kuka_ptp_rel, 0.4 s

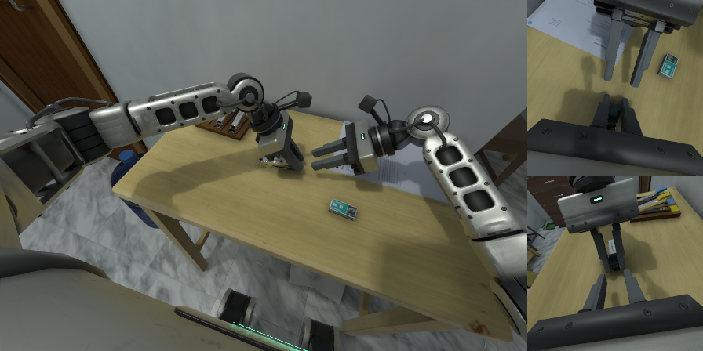R joints 41 19 -38 81 -93 79 -62, 472 4 44, -11 81 -57, 99 13 0, 31. L joints 59 37 -68 96 -96 63 -33, 467 48 26, 7 -57 -82, -99 -13 0, 19. Torso joints 304. Base. Head 18 52. Camera 111 23 420, 58 18 -79, 30 -95 0

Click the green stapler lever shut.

L: PTP_REL {A1 0.01, A2 0.00, A3 -0.03, A4 0.11, A5 -0.08, A6 0.03, A7 0.16}
L: GRIP(33.9)
